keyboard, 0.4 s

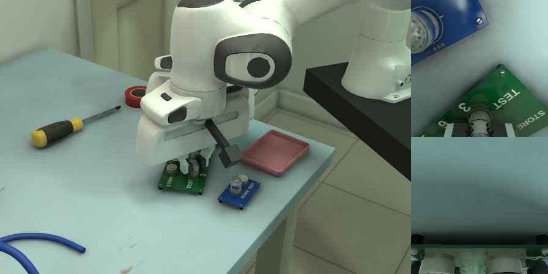R 8 578 927, -7 90 -44, 99 0 -15, 74. L 6 563 812, -1 100 0, -81 -1 -58, 18. Camera 595, 2 53 85, 100 -4 0

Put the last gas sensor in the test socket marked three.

R> z6 L> w1 z15
